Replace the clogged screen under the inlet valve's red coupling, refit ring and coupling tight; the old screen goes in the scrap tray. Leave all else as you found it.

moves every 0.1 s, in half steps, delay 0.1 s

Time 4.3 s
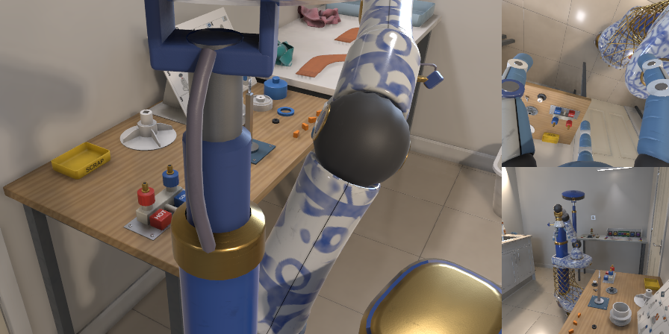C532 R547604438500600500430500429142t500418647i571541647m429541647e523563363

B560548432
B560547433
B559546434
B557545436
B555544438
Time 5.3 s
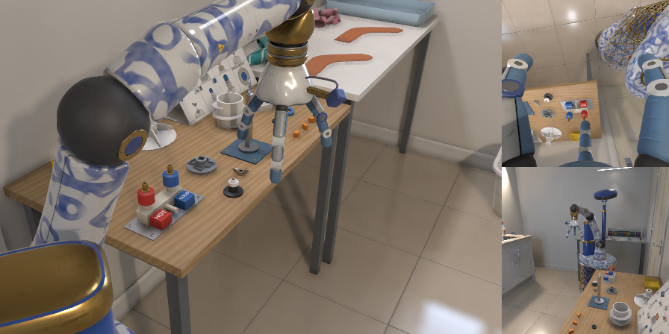C532 R511603430500600500406500466142t500418647i571541647m429541647e458563373

B538530457
B534528461
B529524466
B524521472
B520517477
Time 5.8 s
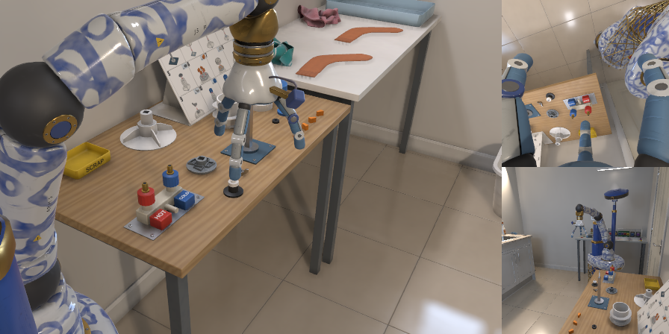C532 R501604431500600500402500479142t500418647i571541647m429541647e440563382

B516514481
B512510486
B507506492
hold
hold
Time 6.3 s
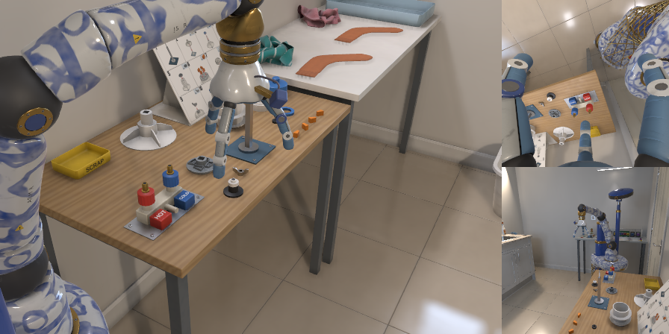C532 R497604432500600500401500484142t500418647i571541647m429541647e435563385

hold
hold
hold
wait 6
R496504504500526500500t500501500i499500500m501500500
R490508510500554500500t500507500i494497500m506497500
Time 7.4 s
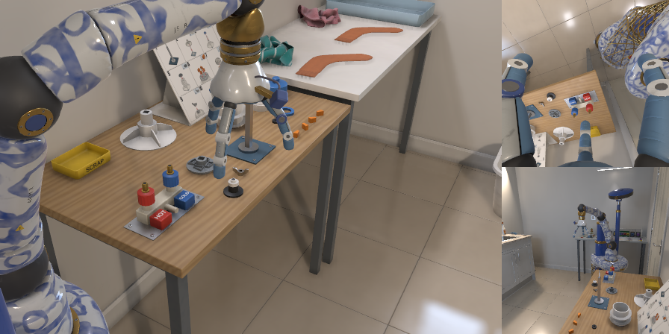C532 R497604432500600500401500490142t500418647i571541647m429541647e434563386

R485514519500568500500t500512500i490494500m510494500
R481518523500572500500t500511500i490494500m510494500e461484537
R475522529500574500500t500509499i491495499m509495499e454484545
R471526533500578500500t500506500i491495500m509495500e453486549
R471528536500580500500t500505500i491494500m509494500
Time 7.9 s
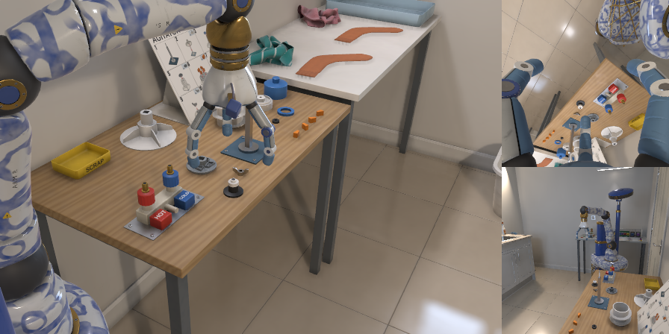C532 R492609438500600499415500553115t500433647i556533647m444533647e424559396

R470528537501582501500t500505500i490494500m510494500
R468528539503584500500t500507500i490494500m510494500
R468528539501586499500t500508500i490494500m510494500
R468528539500588500500t500508500i490494499m510494499e460502547
R470528537501588501500t500508500i490494495m510494495
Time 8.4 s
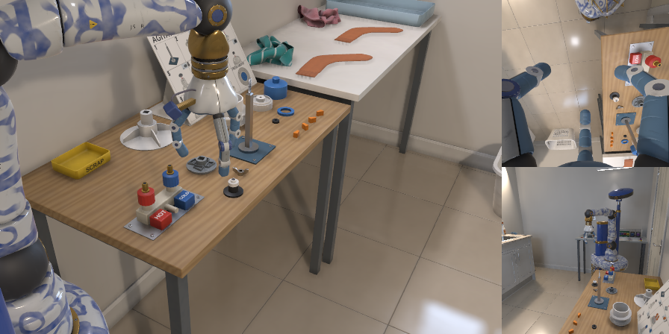C532 R483617448500600500477500597086t500444647i542524647m458524647e412558409

R469528534501590501500t500508500i490494491m510494491
R467528537501592501500t500509500i489494487m511494487
R468530539501592501500t500510497i496498494m504498494
R470530537501592501500t500512492i496498494m504498494
R470528537500592500500t500512489i498499498m502499498
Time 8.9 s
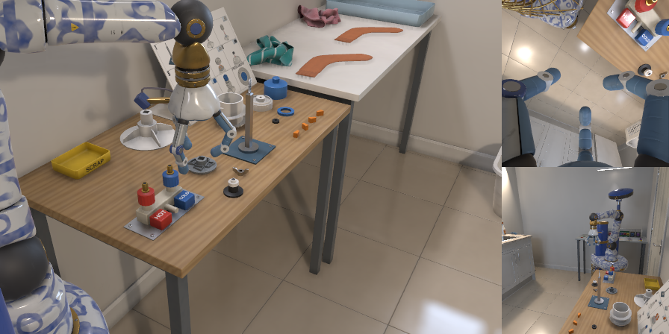C532 R475626458500600500556500583057t500458644i529517635m470517635e400562427

R467528537500594500500t500511491i499499499m501499499
R467530537501592501500t500510498i492495496m508495496
R467530537501592501500t500497503i499499499m501499499e456550574
R470528537501592501500t500498499e460556573
R468530539501592501500t500501496i499500500m501500500e462558566
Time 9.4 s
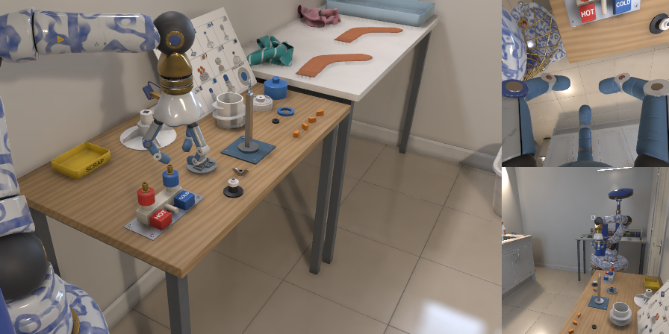C532 R467633468500600500599500513045t500466638i525514632m475514632e388574447

R468530536501592501500t500509494i490495495m510495495e466558559
R468530536501590501500t500502497i501501501m499501501e467560554
R468532536501588501500
R470532537501586501500
R468532536500584500500
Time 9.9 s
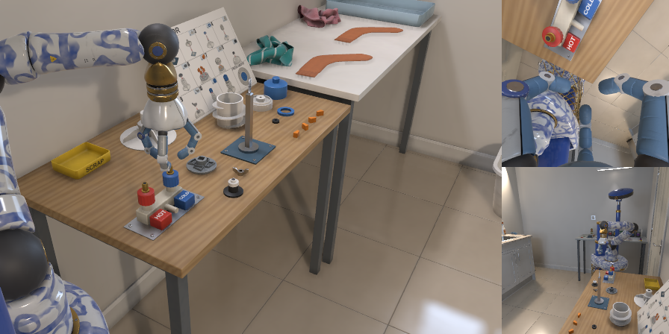C532 R458643478500600500572500431044t500469633i526515633m474515633e380590461

R468532536501584501500e475564537
R469532534501582501500e476554527
R474532533501580501500e479532510
R475528529501576501500e482524505
R479524524501574501500e484512499
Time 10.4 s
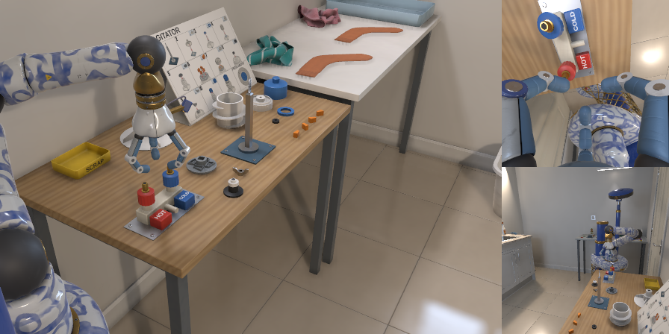C532 R451651486500600500508500400045t500469633i526515633m474515633e374602467

R485520519501570501500e487512502
R489512512501562501500e492518506
R493506507500540500500
hold
hold
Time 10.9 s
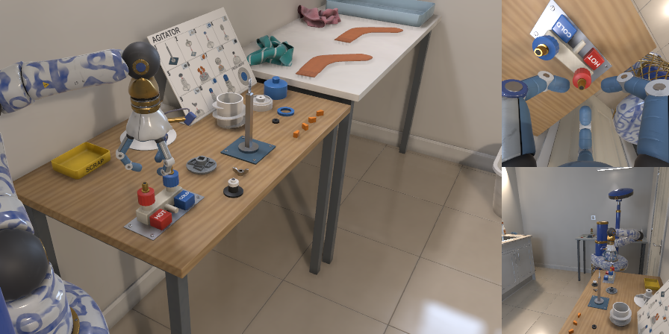C532 R449653489500600500471500404045t500469633i526515633m474515633e372606468

hold
R487514502
R475532503
R472552503
R480564503
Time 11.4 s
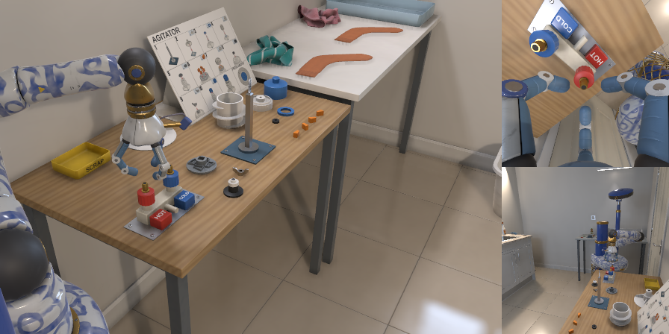C532 R445659489500600500472500404045t500469633i526515633m474515633e368609467

R489566503e483534506
R496558501e492532509
R500540500e496524507
R500522500
R500508500
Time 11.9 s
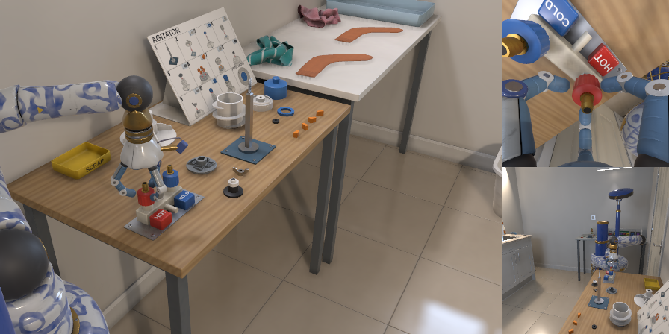C532 R443672489500600500472500404045t500469633i526515633m474515633e365616468

hold
hold
R501500499t500501500i497498500m503498500
R501500499501498501500t500503500i495497500m505497500
hold
R501500499500498500500t500504500i495497500m505497500
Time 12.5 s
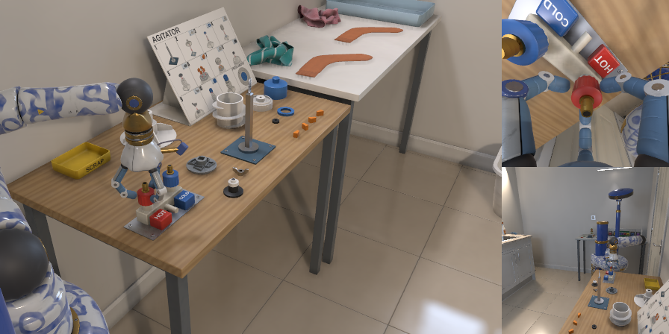C532 R443672489500600500473500404040t500471633i524514633m476514633e365615468

R501500499500496500500t500505500i500500499m500500499
R500500500500492500500t500505500i500500499
R500500500500474500500t500504500
R500498500499450499500t500501498i494496497m507497497
R501498499499420499500t500508495i484491491m517491491e500474489
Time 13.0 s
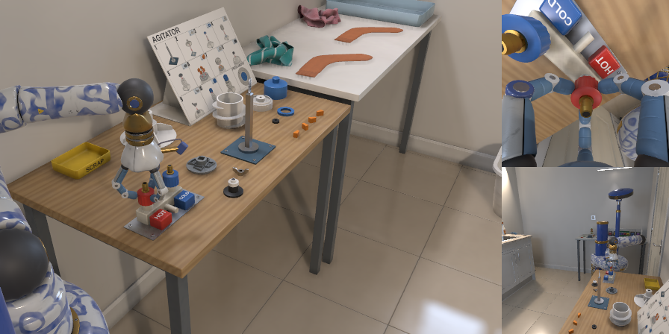C532 R443672489500600500486500401036t500476633i523513633m475513633e365613467

R500498500501398499500t500514490i478487484m524487483
R500498500501388499500i480488485m523488484e503462483
R500498500499386499500t500516490i478488484m525487482
R500498500499386499500t500517489i477488483m526487481e510458481
R503498500500386500500
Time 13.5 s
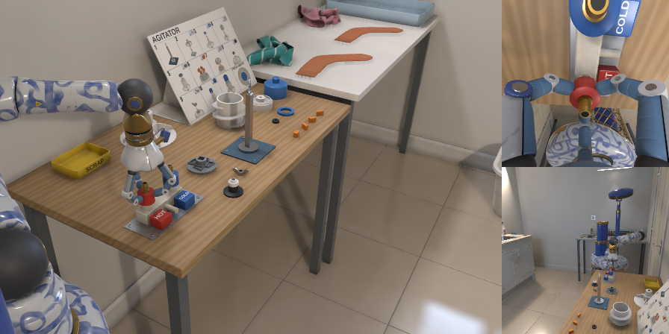C532 R443672489500600500571500430033t500476632i520511632m477512632e367603463

R503498500501384499500e512456479
R504498499500384497500
R504498499500386497500
R504498499500386497500e522454474
R506498500500386497500
